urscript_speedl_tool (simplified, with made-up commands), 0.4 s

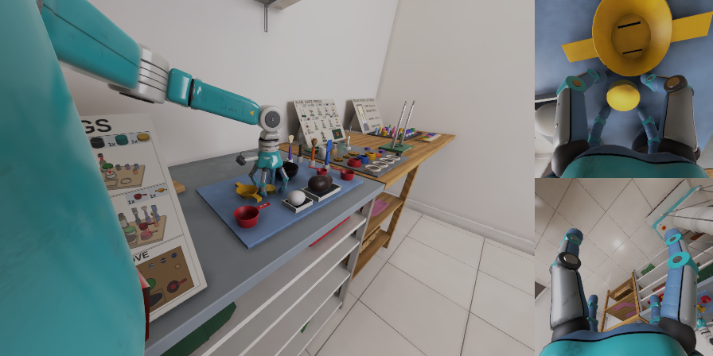R 505 -60 -174, 0 100 0, -64 0 77, 126, tips 0 -73 123, 72 0 123, 0 72 123, -72 0 123. L 3 270 505, 0 100 -1, -96 0 29, 63, tips 0 38 123, 39 0 123, 0 -38 123, -38 0 123. Base. Head 50 25. Camera 292, 0 42 91, 100 0 0

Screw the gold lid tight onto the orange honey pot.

right: speedl(in_tool([0.000, 0.000, 0.000, 0.00, 0.00, 0.00]), a=5)
right: rq_move(0)
right: set_thumb([0.000, 0.000, 0.000])
right: set_index([0.000, 0.000, 0.000])
right: set_middle([0.000, 0.000, 0.000])
right: set_ring([0.000, 0.000, 0.000])
left: speedl(in_tool([0.000, 0.001, -0.002, 0.00, 0.00, 0.00]), a=5)
left: rq_move(134)
left: set_thumb([0.000, -0.010, 0.000])
left: set_index([-0.009, 0.000, 0.000])
left: set_middle([0.000, 0.012, 0.000])
left: set_ring([0.012, 0.000, 0.002])
set_base([0.000, 0.000, 0.000])
set_head([0.00, 0.00])
